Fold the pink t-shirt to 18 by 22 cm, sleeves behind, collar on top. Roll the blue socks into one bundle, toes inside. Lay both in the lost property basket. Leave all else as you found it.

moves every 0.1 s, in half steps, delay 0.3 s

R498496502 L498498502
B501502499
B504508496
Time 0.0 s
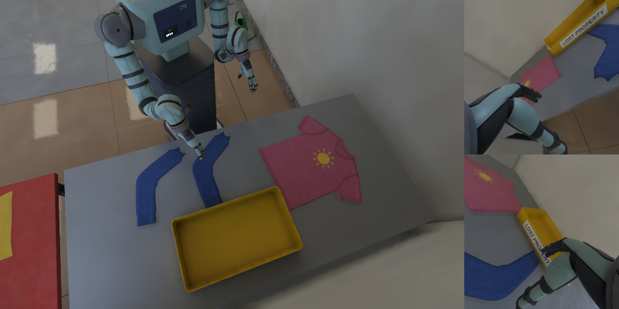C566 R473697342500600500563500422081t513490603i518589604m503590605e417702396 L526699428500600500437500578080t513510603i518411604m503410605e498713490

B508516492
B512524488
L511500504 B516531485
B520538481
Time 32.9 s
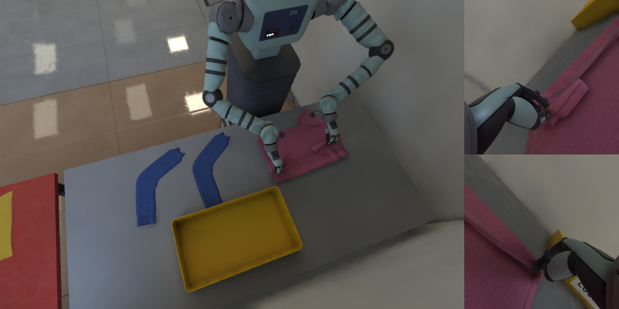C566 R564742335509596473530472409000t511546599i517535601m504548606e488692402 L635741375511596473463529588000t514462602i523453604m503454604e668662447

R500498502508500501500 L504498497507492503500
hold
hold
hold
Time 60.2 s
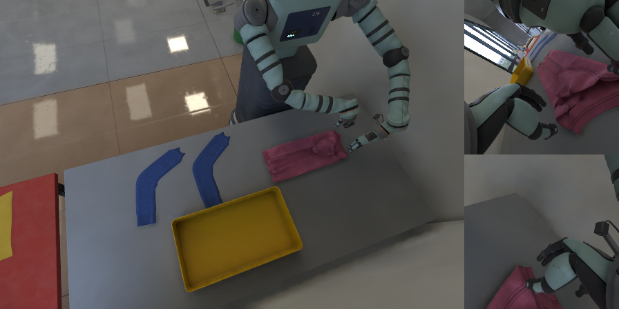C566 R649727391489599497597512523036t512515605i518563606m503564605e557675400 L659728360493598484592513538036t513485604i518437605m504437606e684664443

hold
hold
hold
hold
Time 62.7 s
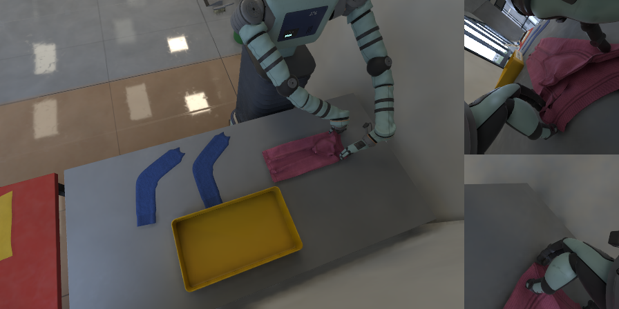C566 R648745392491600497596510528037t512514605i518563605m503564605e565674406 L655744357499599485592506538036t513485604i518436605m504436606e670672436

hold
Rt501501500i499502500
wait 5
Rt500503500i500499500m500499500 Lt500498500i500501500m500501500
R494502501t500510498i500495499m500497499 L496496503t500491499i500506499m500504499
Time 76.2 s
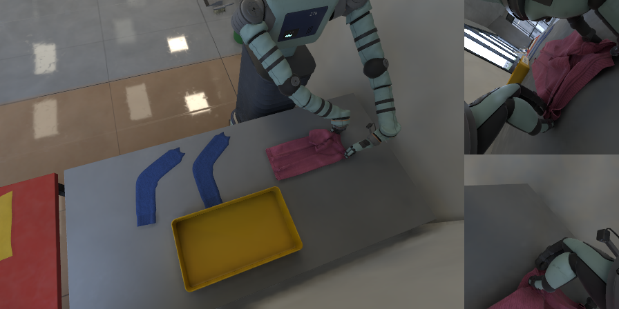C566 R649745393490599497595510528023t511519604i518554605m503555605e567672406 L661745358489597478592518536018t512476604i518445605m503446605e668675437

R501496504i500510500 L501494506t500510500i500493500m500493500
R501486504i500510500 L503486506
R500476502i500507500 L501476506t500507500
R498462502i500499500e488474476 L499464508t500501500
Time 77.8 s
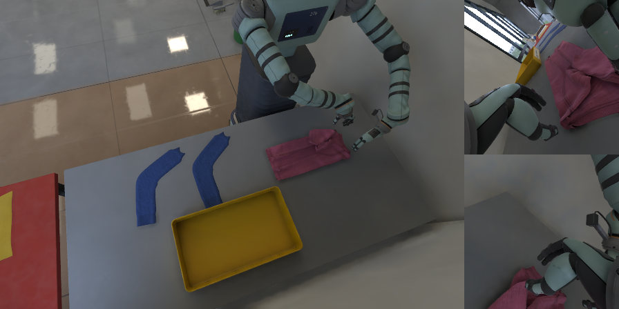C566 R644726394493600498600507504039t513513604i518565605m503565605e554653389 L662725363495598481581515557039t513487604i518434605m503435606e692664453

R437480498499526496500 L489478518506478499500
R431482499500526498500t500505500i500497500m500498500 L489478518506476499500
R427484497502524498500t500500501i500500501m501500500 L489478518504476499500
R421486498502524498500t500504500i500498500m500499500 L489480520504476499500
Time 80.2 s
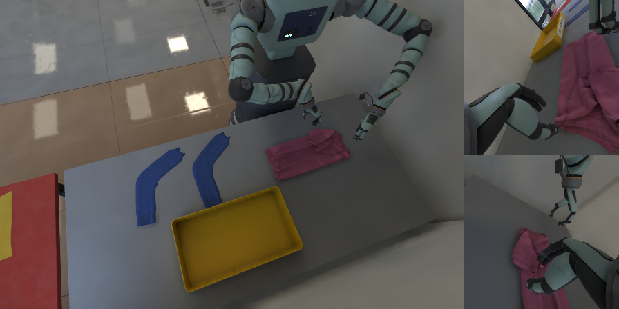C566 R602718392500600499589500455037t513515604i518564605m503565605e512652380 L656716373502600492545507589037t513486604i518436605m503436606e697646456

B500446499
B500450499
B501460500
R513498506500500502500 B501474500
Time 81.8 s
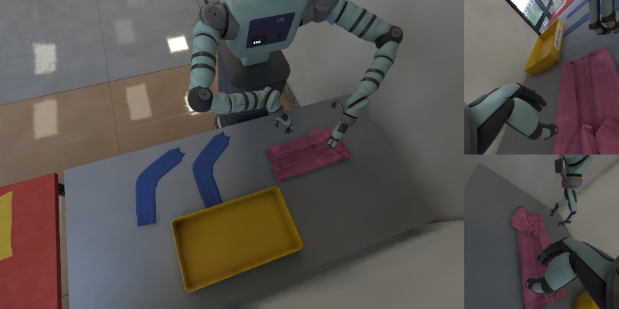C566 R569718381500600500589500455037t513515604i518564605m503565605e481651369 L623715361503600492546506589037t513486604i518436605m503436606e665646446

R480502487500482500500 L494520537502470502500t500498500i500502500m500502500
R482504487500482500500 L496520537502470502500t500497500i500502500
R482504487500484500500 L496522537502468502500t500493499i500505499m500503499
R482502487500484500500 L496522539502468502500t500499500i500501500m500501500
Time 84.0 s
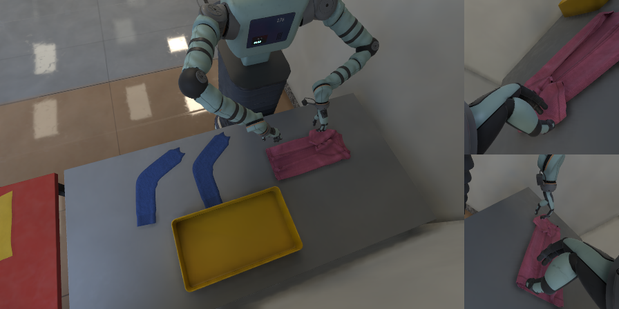C566 R555723368500600500600500505037t513515604i518564605m503565605e476631369 L621737394500600499456501590021t513477604i518444605m503444605e664673463

L498528502
L500522502
L498514502
L498506502
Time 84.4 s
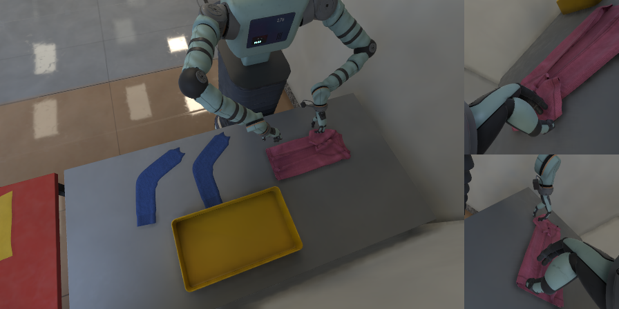C566 R555723368500600500600500505037t513515604i518564605m503565605e476631369 L621743394500600500456501590021t513477604i518444605m503444605e662676464

Li500499501
Li500498501
Lt500498500i500500501m500501500
Lt500496500i500501500
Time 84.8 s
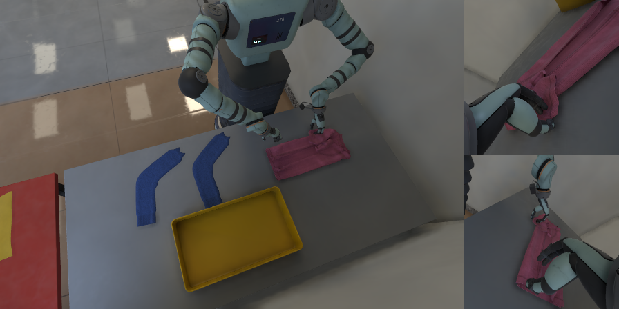C566 R555723368500600500600500505037t513515604i518564605m503565605e476632369 L621745394500600499456501590020t513477604i518445605m503444605e662677464

Lt500499500m500502500
L498504502t500497500i500502500m500501500
Lt501489497i500507498m500504499
L499504504t502482494i500511497m500505499
Lt502480492i499513495m500507498
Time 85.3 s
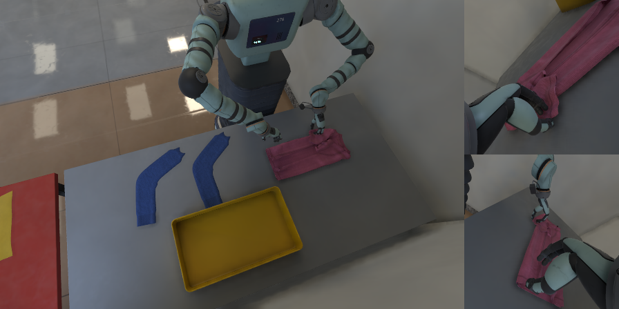C566 R555723368500600500600500505037t513515604i518564605m503565605e477632369 L621746394500600499456501590016t513475604i518447605m503446605e662677464

Lt502484493i499511496m500506498
L499502504t502484492i499512495m500505498
Lt503483492i500513495m500504499
L499502504502500500500t503482491i500515494m500504499
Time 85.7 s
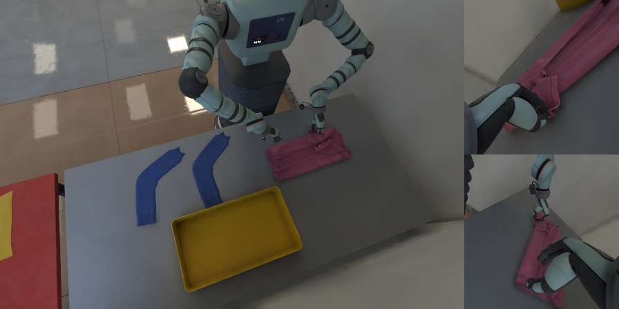C566 R555723368500600500600500505037t513515604i518564605m503565605e476632369 L621746394500600499456501590000t513464601i517453603m503452603e662678464

L499502506t503480490i500516493m501504499
Lt503480489i498516492m501505498
Lt504480489i498517492
Lt505480489m500505498
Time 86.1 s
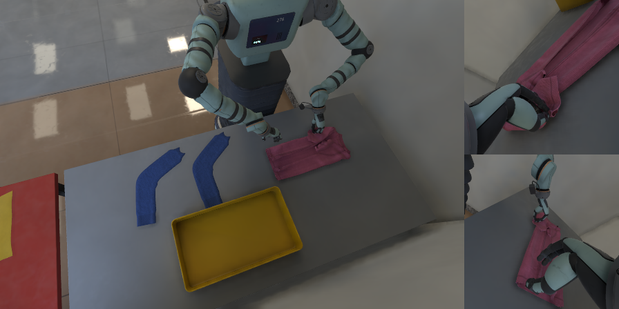C566 R555723368500600500600500505037t513515604i518564605m503565605e476632369 L620746394500600499456501590000t513462601i518454603m503455602e662678464

Lt504480489m500506498
Lt505481489
Li497514493
Lm500507497
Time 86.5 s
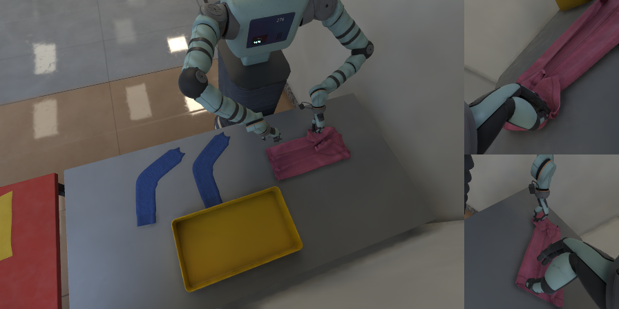C566 R555723368500600500600500505037t513515604i518564605m503565605e477632369 L621746394500600500456500590000t512460601i519457603m504455603e662678464

L500496502t504480489
L500490500i497515492
L503480495
L505468493i498512494m501506497
L505460493t505485491
L505460493t501508506i500497504m501501503e511474490
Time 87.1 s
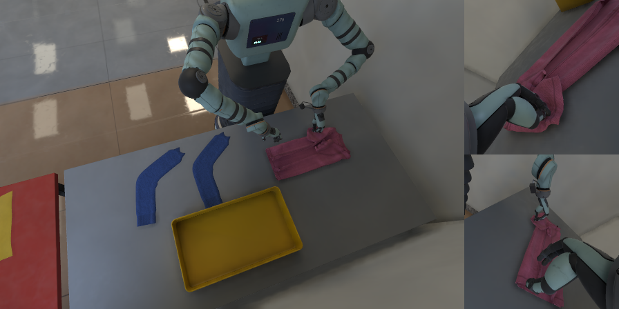C566 R555723368500600500600500505037t513515604i518564605m503565605e476632369 L621744394500600500456500590000t512455599i518461602m503457603e662677464

L503474495i500497503
L500488498m500500501
Lt502495498i499508497m500503498
L500498502t502503501i499502499m500501499
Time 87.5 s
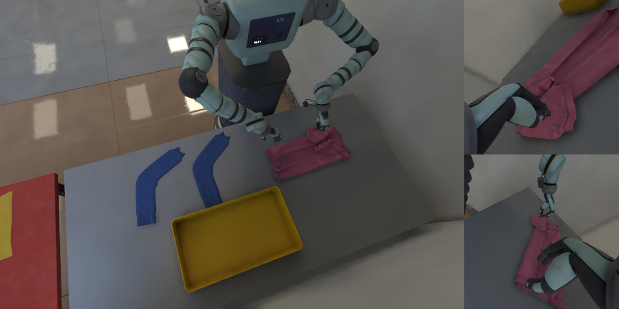C566 R555723368500600500600500505037t513515604i518564605m503565605e476631369 L622737392500600500456500590000t511458602i518457606m503457605e664672463

Lt501504501i500501500m500501500
Li500499500
Lt501503500i501499500
Lt500504500
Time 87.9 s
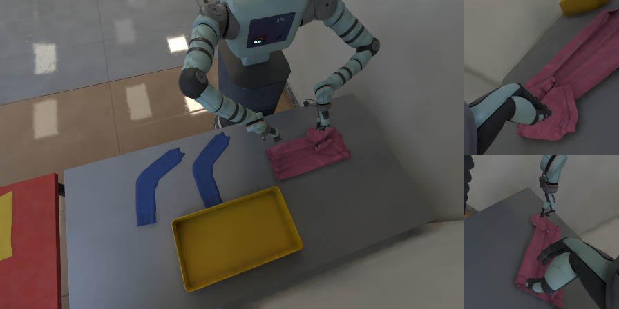C566 R555723368500600500600500505037t513515604i518564605m503565605e476631369 L622737392500600500456500590000t511459603i518459605m503457605e664672463

hold
Lt500502500i501499500
Lt500501500m499500500
L497498505t500502501i502498501m499499501
L493498507t499505501i502495502m499497501
L491500507t499512501i501490502m499493501
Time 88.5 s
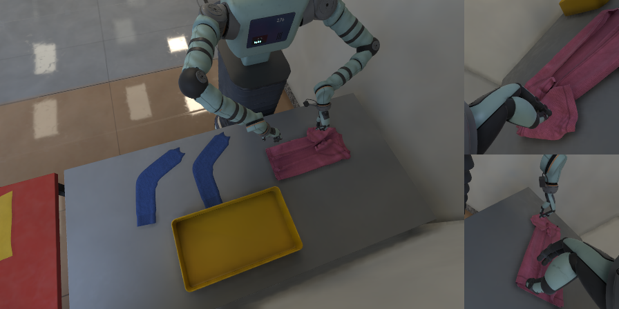C566 R555723368500600500600500505037t513515604i518564605m503565605e476631369 L622737392500600500456500590000t511460602i519461605m503458605e664672463

L491502509t499516501i501486502m499489501
L491504509t499510501i501491502m500494500
L493504507t500507501i500492500m501495500
L495506505t501503501i500493500m501497500
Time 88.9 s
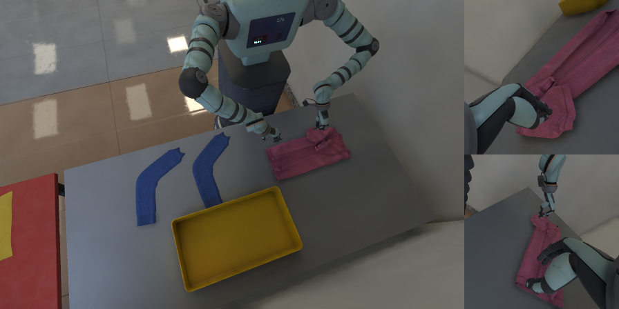C566 R555723368500600500600500505037t513515604i518564605m503565605e476631369 L621738393500600500456500590000t510465602i520456606m502454606e664673463

L497506505t501508501i499490500m501492500
L497510505t501511501i499488499m501488500
L498514502
L498516502t501506500i499495498m501494499
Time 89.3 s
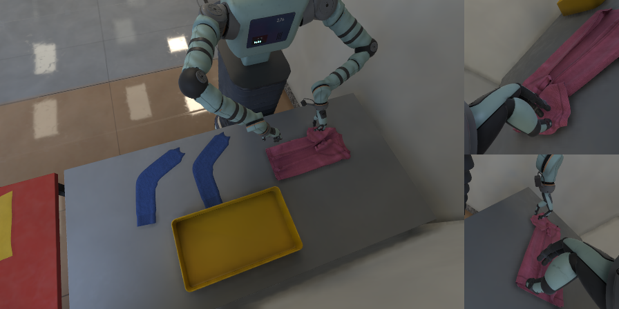C566 R555723368500600500600500505037t513515604i518564605m503565605e476631369 L620739394500600500456500590014t510474603i520447607m502447606e663675464

L498520502t501502500i499498499
L498520502
L498514502t501500501i499500500
L498508502t501500500m500501500
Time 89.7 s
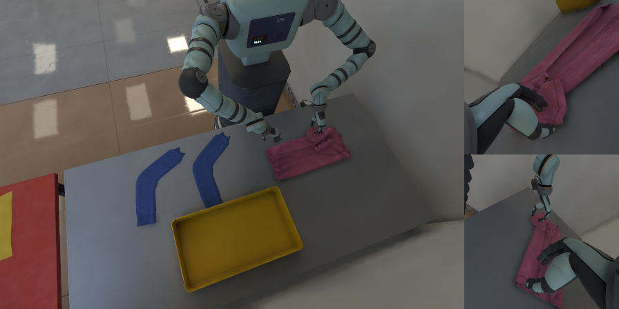C566 R555723368500600500600500505037t513515604i518564605m503565605e476631369 L620743395500600500456500590034t511484604i519437606m503437606e662677464

Lt501499500
Lt501497500i500501500
Lt501492499i500505500m500502500
Lt500498500i500502500m500501500
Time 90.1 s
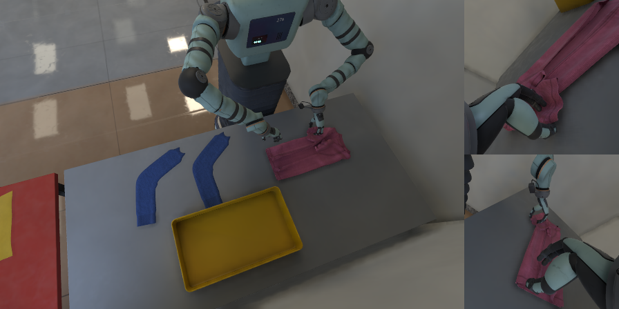C566 R555723368500600500600500505037t513515604i518564605m503565605e477631369 L620745395501600499456501590035t512484605i518437605m504437605e662678464

L500504502t501493498i500506499m500503499
Lt501485496i499511498m500507499
Lt502480494i499514497m500508498
L500502502
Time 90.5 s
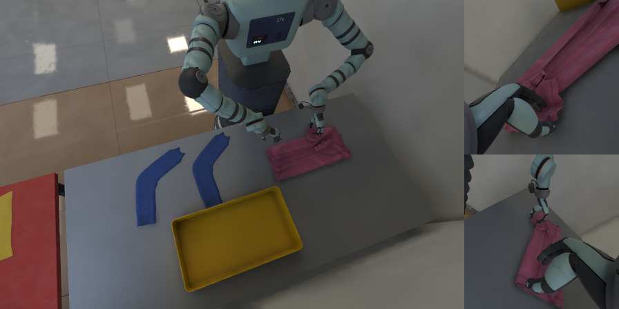C566 R555723368500600500600500505037t513515604i518564605m503565605e477632369 L620745394501600499456501590028t513480604i518439605m504438605e661678464

Lt500492498m500504499
Lt500499501i500502500m500502501
Lt499501501
L500500500m500501501
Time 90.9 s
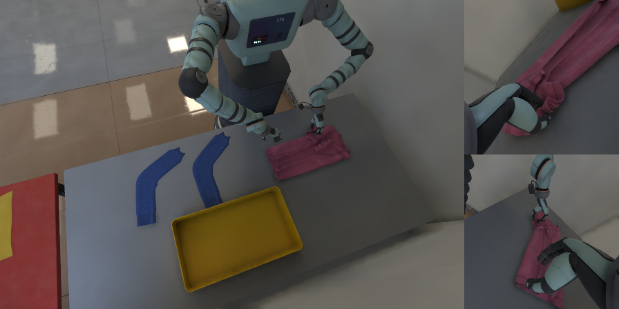C566 R555723368500600500600500505037t513515604i518564605m503565605e477632369 L620746394500600500456501590004t514465600i517450603m504446603e661678464

L502500500t500499500i500503500m500502500
hold
L500500500
Lt500495499i500503499m500502500
L500500500t501491497i500506498m500503500
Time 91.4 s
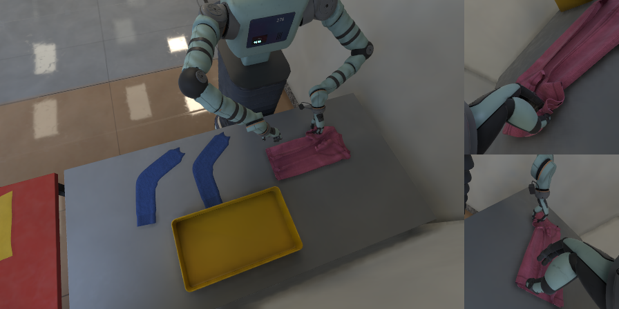C566 R555723368500600500600500505037t513515604i518564605m503565605e477631369 L620746394500600500456500590003t514466602i517452604m504449603e661678464

Lt501487495i500509497m500504499
L500500500t502482491i500513495m500506498
Lt502480490i500515494m500506498
L500502500t502478489i499516493m500506498
L500502500i498517493m501505498
Lt502477488i497517492m501505498
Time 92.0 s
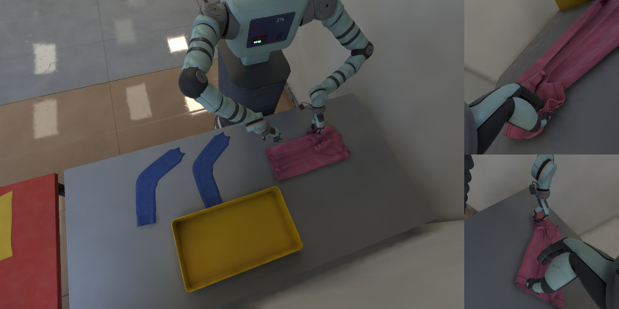C566 R555723368500600500600500505037t513515604i518564605m503565605e477632369 L620746394500600500456500590000t515465602i518452604m503453603e661678464

Li500519492
hold
L500502502t502477487m500505498
Li497519491
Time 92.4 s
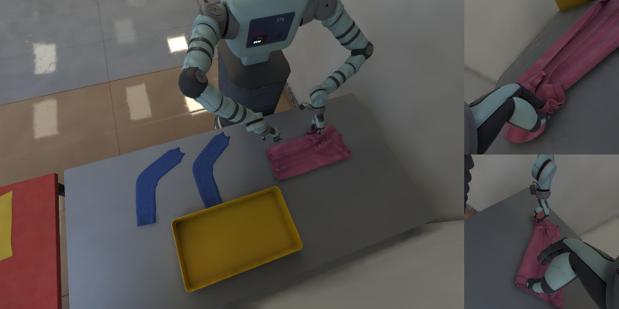C566 R555723368500600500600500505037t513515604i518564605m503565605e477632369 L620746393500600500456501590000t514464602i519451604m504455602e661678464

Lt502476487m500505498
L502498502
L504490499
L505478495i497520491
L505468493e509478491
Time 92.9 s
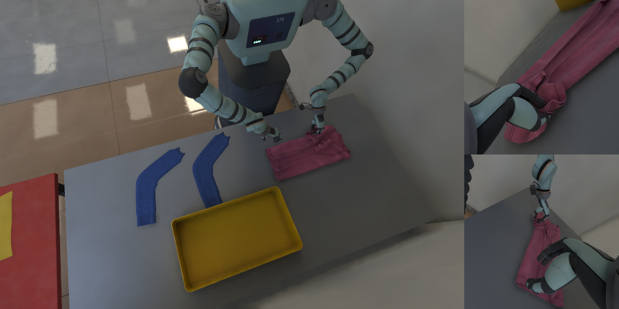C566 R555723368500600500600500505037t513515604i518564605m503565605e477632369 L620746393500600500456501590000t514464602i519452605m504456603e661678463

L507460491t502476487m500506498
L507460491
L503474495t502475486i497520490
Li497521490m500506497
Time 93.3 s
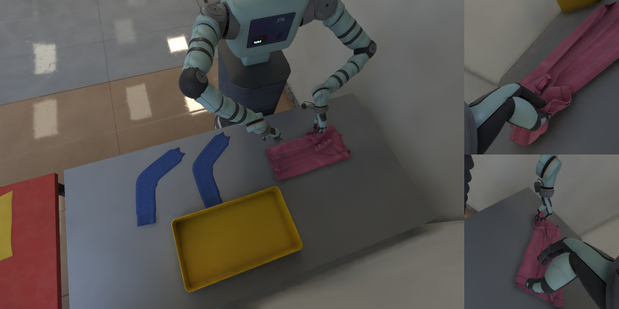C566 R555723368500600500600500505037t513515604i518564605m503565605e477631369 L622740391500600500456500590000t514464602i519452605m504457603e663674462

hold
Lt502474486
hold
hold
L500494502m501506497
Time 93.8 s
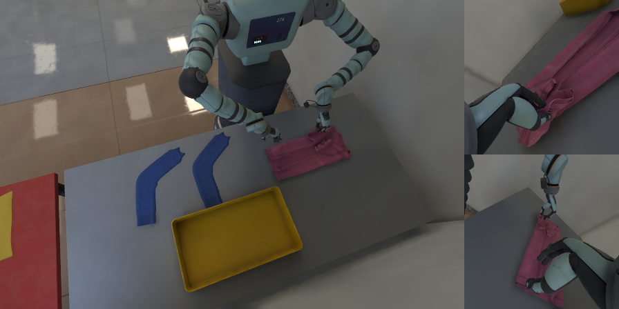C566 R555723368500600500600500505037t513515604i518564605m503565605e477631369 L623737391500600500456500590000t514464603i519452605m503457603e664672462

L506476497502502502500
L511458490507502503500t503474485i497522489
L514454486507504503500
L514460484507504503500
L516468483507502503500
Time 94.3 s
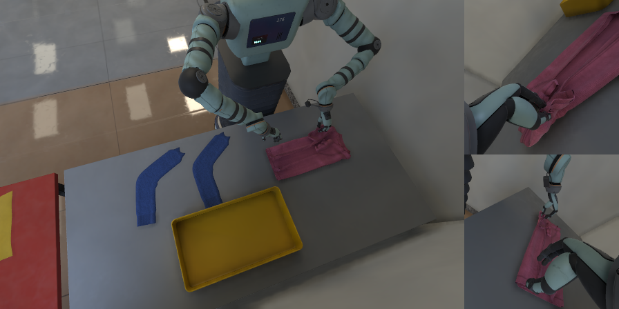C566 R555723368500600500600500505037t513515604i518564605m503565605e477631369 L624733390499600502456498590000t514464603i519452605m504457603e665669461

L517476481507502503500
L521484477509504505500
L524490472509504505500
L526494470509504503500
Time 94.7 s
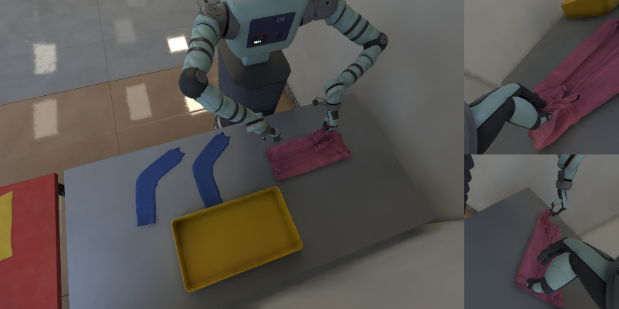C566 R555723368500600500600500505037t513515604i518564605m503565605e477631369 L627726386497600507458493591000t515464603i519452605m504457604e667664460

L525496468510506502500
L525496468511506504500
L521496468509504505500
L518502471507504503500
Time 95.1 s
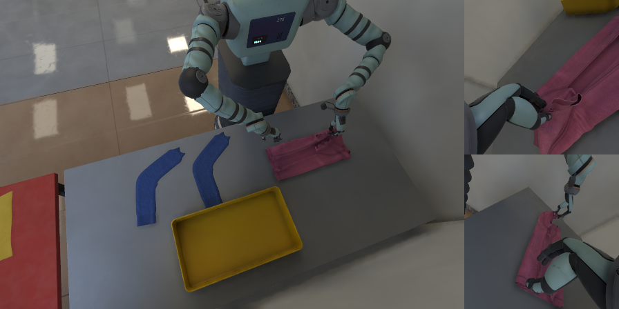C566 R555723368500600500600500505037t513515604i518564605m503565605e477631369 L633725379494599515462484591000t515464603i519452605m504457603e667660455

L516510473504504501500
L514518476502504502500
L515526477502502500500
L513534478504502499500
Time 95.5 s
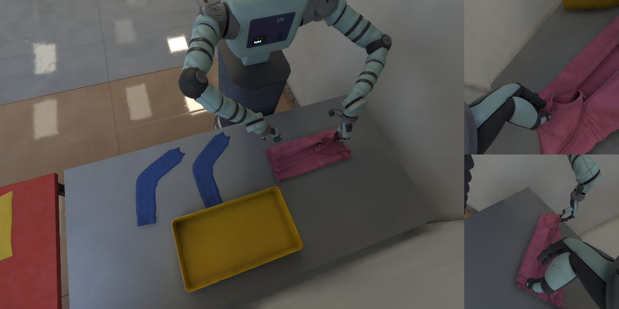C566 R555723367500600500600500505037t513515604i518564605m503565605e477631369 L637726373492597521466478591000t515464603i519452605m504457603e665660451

L511536480504504501500
L508534485504504501500
L506530489
L503524493500502500500
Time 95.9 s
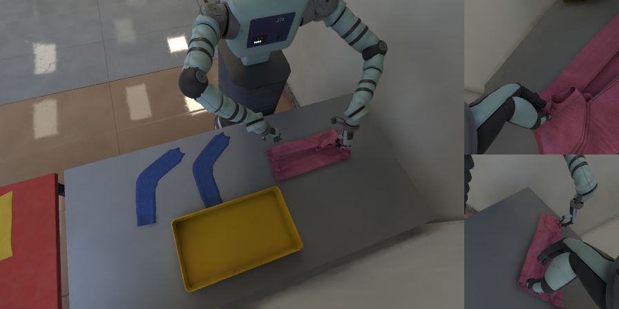C566 R555723367500600500600500505037t513515604i518564605m503565605e477631369 L641734367491597525468474591000t515464603i519452605m504457603e660664446

L499518496
L500508500
hold
hold
